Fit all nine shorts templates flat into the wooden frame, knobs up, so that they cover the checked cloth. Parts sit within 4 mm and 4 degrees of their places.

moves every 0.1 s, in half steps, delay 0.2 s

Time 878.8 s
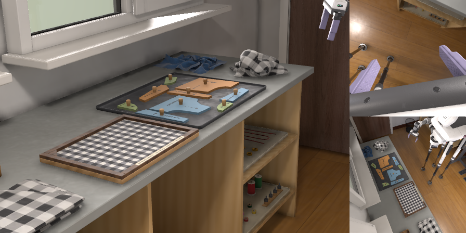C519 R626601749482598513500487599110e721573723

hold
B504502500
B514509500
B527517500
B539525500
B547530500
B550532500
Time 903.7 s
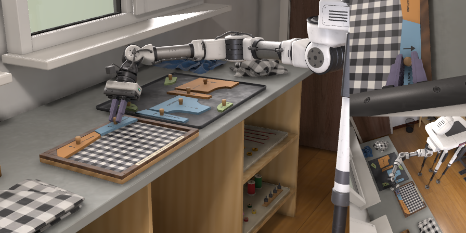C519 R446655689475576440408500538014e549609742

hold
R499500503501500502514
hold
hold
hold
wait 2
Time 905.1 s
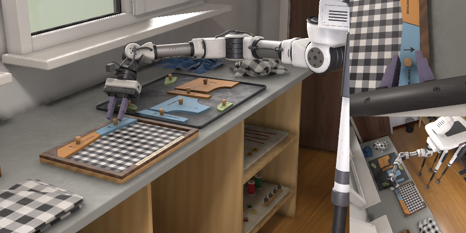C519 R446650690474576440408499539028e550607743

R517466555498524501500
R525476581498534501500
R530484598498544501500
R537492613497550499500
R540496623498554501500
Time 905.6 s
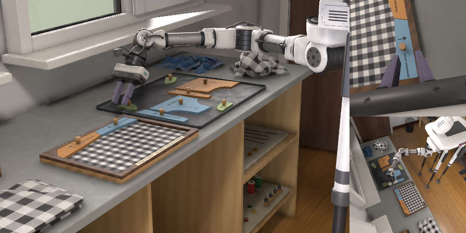C519 R451642706460575448420499560028e564601753

R543498628500554500500
R543500628500554500500
R543500628498556501500
R543500628499556503500
R546500628501556502500
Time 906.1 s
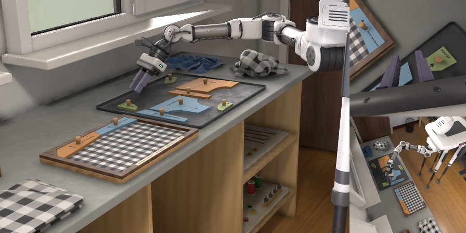C519 R462642739439575472458500591028e588595763

R546498628501556502500
R547498630500556500500
R547500630500554500500
R550500631501556502500
R552500630501556502500
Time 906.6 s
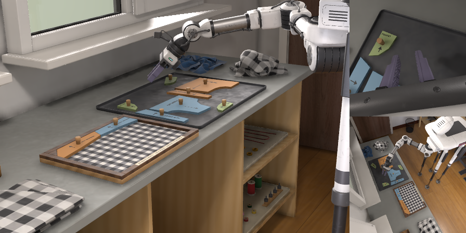C519 R474642773433574505507500600028e603584764

R551504628501556502500
R551510628501556502500
R550518619501552502500
R547522610501548502500e491502501
R541524592501542502500
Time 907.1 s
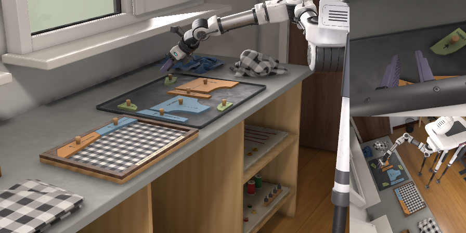C519 R487644806442573537554500584028e606579763

R532522574503534501500
R523518551502524499500
R514512531500514500500
R506506515500506500500
hold
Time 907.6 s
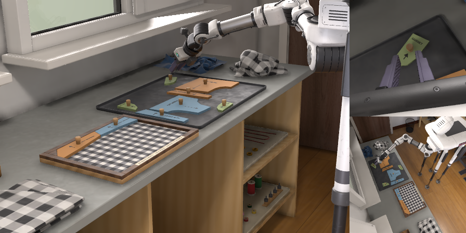C519 R495649824454572552574500567028e604582763

hold
hold
R486518511
R472536524
R470542527
R477532523500502500500
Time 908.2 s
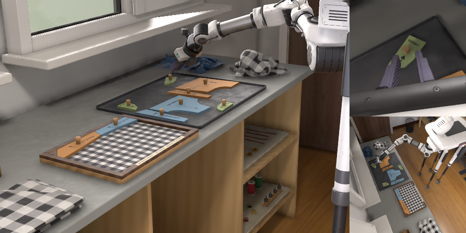C519 R493651826454572552575500566028e600586764

R486520515
R491512508
hold
hold
R501500502500500500472
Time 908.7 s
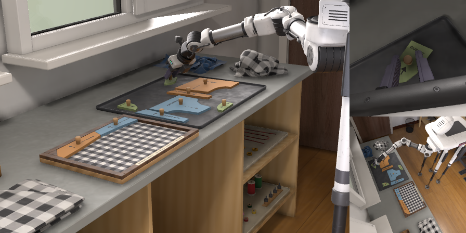C519 R488658830454572552575500566028e594591764

hold
hold
hold
hold
hold
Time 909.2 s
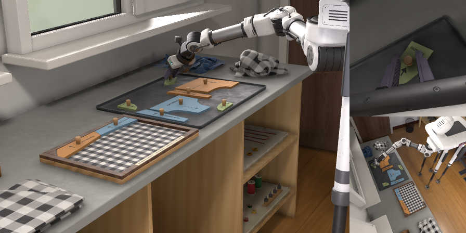C519 R488658830454572552575500566020e594591764

hold
hold
R500484500
R500468500
R499454494
R496450486500498500500
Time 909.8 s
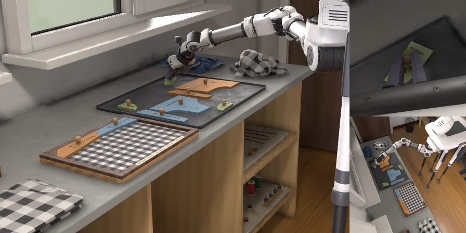C519 R488656831454572552575500566014e595589764

R488452465500494500500
R481458444500490500500
R473470419500488500500e505460492
R467480401500486500500
R461490384500482500500
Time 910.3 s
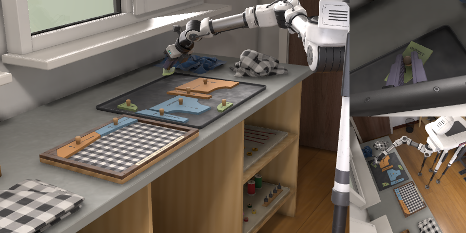C519 R485644822452572550572500569014e597581762

R459496376500480500500
R458502371500480500500
R457500369500482500500
R457500369500482500500e472488491
R458500371500480500500e465484488
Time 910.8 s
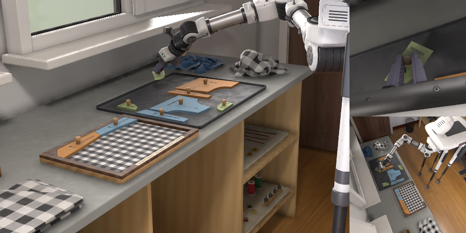C519 R476643790444572542560500580014e595576761

R458502371500480500500
R458500371500480500500
R457500369497482499500
R458500371497482499500e445498482
R460500370500480500500e443496478
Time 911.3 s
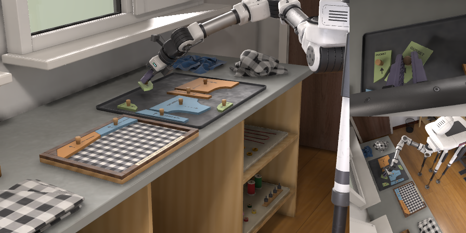C519 R465643756438572532545499589014e584574758

R460500370500480500500e439500476
R460500370500480500500e434504472
R460500370500480500500e432508468
R459500368500480500500e432508464
R460500370500482500500e428508457
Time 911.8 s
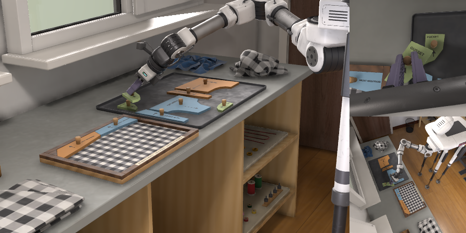C519 R455643722434572521529499596014e568574751

R460500370500482500500e431508455
R460498370498480501500e430510449
R462498369498480501500e431510443
R462500369500480500500e433512438
R462502369500482500500e434514432
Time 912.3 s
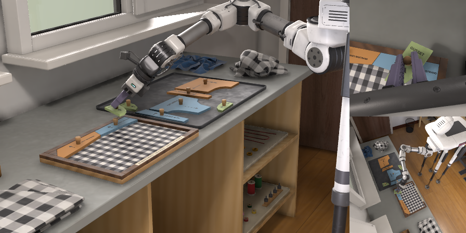C519 R445643687431572509512500599014e549576738

R463500371500482500500
R463502371501480502500
R463504371501480502500
R464508377500482500500
R467508389498484501500e459516424
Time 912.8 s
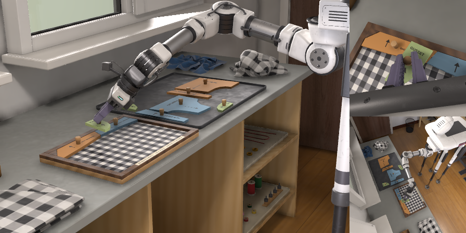C519 R435643653431572497495499600014e533581719

R473508407498486501500
R478506424500488500500
R484506446500492500500
R491504466
R495502484500498500500
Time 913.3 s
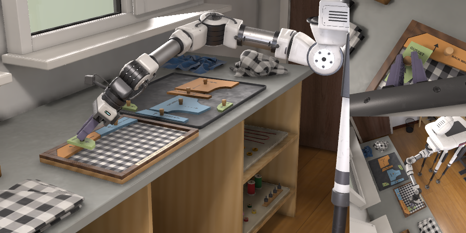C519 R427645628432572488482499598014e525586702

R498500497500498500500
hold
hold
hold
R501514502
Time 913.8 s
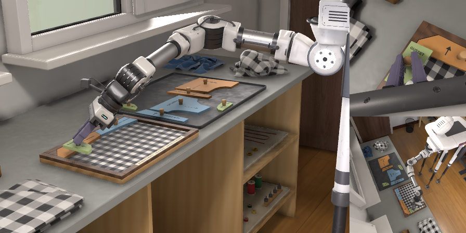C519 R426645625432572487480499598014e524586701

R501528502
R501534502502498499500
R502528499
R502522499
R500516500
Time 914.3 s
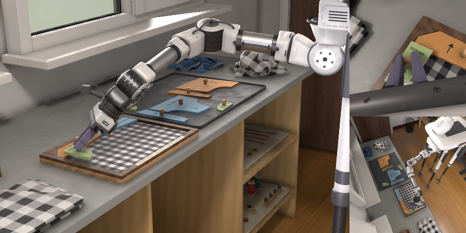C519 R427651625432572487480499598014e524589700

R496512500
R495510499
R497510499
R498510501
hold
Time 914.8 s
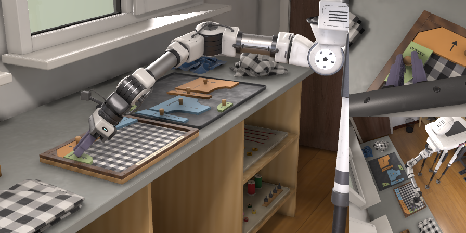C519 R426654625432572487480499598014e523591700

hold
R497504499500500500514
hold
hold
hold
hold
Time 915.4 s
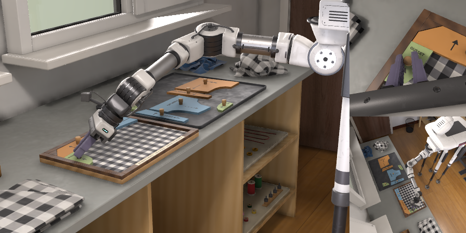C519 R426656625432572487480499598028e523592700

hold
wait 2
R501486502
R501472502
R503458505
R507454512
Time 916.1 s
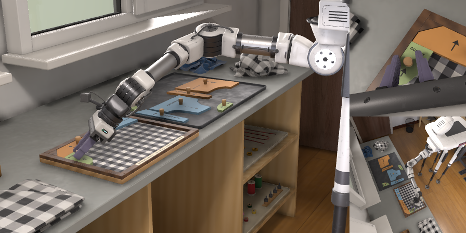C519 R426654625432572487480499598028e523591700

R517454532
R529464553499498498500
R541474576499496498500e541464580
R551484593500494500500
R559492607500494500500
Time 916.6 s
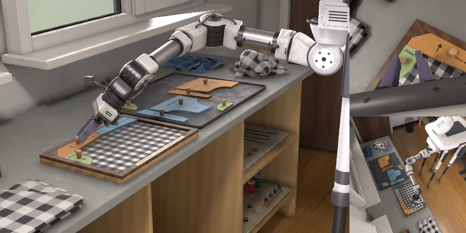C519 R431643633433573486479499598028e529583712

R564498615
R564500620499496498500e585478600
R566500619499494498500
R567502621502494499500
R567502621502494499500
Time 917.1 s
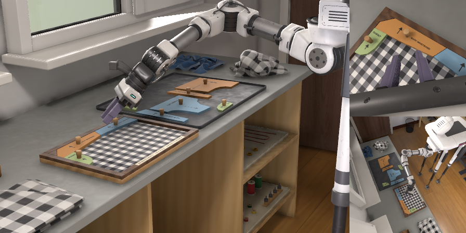C519 R446642662433573482474500597028e549577738

R565502622499494498500e607482567
R564502620499494498500e610480556
R566500619502494499500e609486547
R567502621502494499500e612490540
R567500621499494498500e612502536
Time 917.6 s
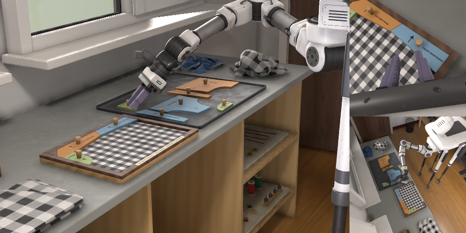C519 R464642694435573479469500595028e577574755

R568502618499494498500e610524532
R566502619
R566502619502494499500
R569502620501494497500
R568502618499494498500
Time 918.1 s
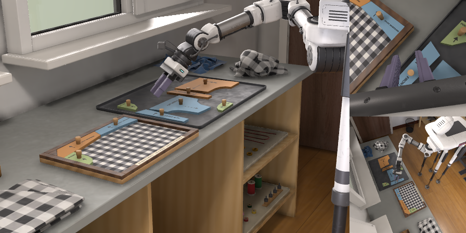C519 R481642725436573477466500594028e607580763

R568502618500494500500
R568502618500494500500
R566500619502494499500
R566500619502494499500
R568502618500494500500
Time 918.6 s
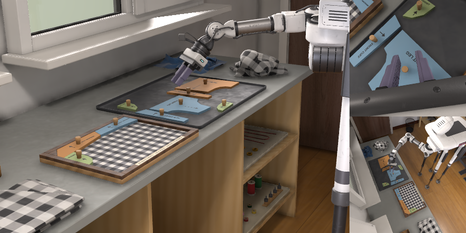C519 R499642756438573473461500592028e627595764

R568502618499494498500
R568506618499494498500
R564510615502494499500
R563518609502496499500
R558522601502496499500
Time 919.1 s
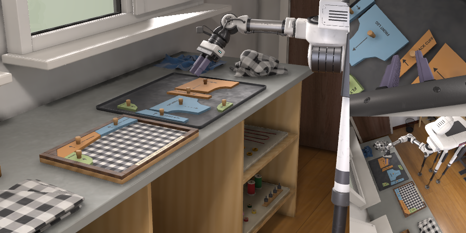C519 R516643788439574470456500590028e631603763

R548524585500496500500
R538522568
R526516547501498497500
R517510532
R506504515
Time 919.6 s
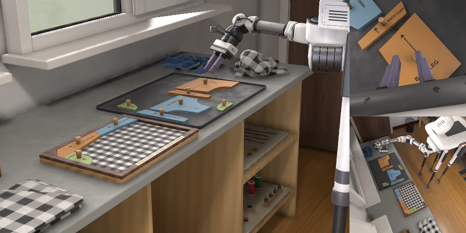C519 R529648811440574468453500588028e626606764

R503502505500500500500
hold
hold
R483518491
R467536484503500501500
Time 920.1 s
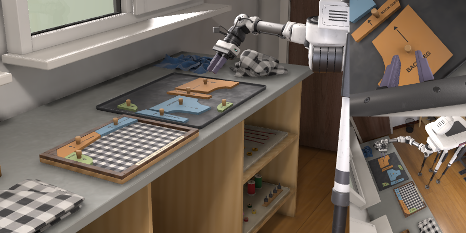C519 R530649814441574468452500588028e624606764

R464542482
R470534485
R482522490
R491512496
R497504499
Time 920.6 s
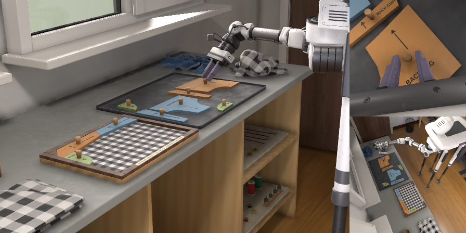C519 R523657810441574468452499588028e621611764

hold
R500500500500500500472
hold
hold
hold
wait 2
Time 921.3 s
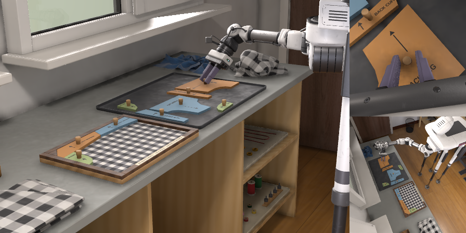C519 R523657810441574469452499588017e621611764

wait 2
R500486500
R499470498
R497454495500502500500
R496448489500504500500
R487450470500508500500
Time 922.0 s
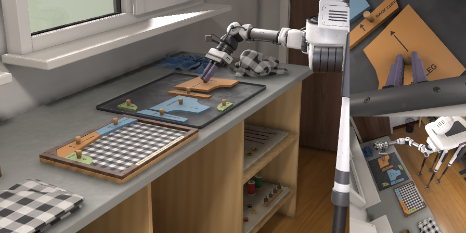C519 R523654810441574469452499588015e622608764

R478460451498512501500e538474494
R464472428498518501500e544470492
R457480412500524500500e543468493
R450490397500528500500
R446490390500530500500
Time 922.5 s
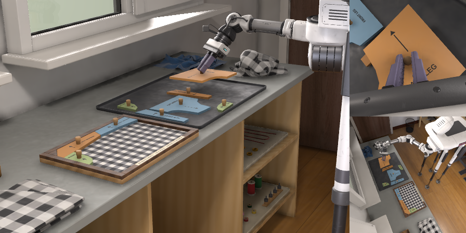C519 R517644797438574476463500593015e631601763

R446500386500530500500
R444498387500530500500
R448498389498528501500
R450496392498528501500
R452498396498528501500e435428492
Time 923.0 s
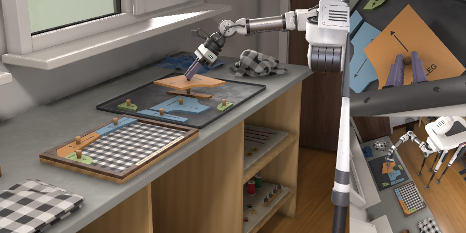C519 R503643768434575493489499599015e629581761

R453498398500526500500e438500509
R451498399498528501500e431538518
R447498394498532501500
R445496388499532503500
R448496385499532503500
